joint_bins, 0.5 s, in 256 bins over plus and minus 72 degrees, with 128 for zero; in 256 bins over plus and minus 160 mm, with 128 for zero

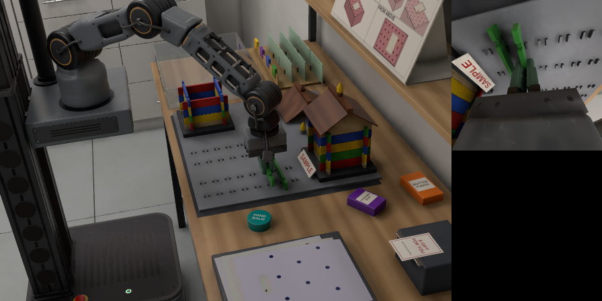R joints 42 60 65 0 54 -133, 494 -392 44, 1 0 -100, -100 -2 -1, 5. Torso joints 471. Base. Camera 224 -1614 890, 12 84 -53, 98 -18 -7

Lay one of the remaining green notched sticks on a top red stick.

119 89 167 128 127 170 1 128 128 128 128
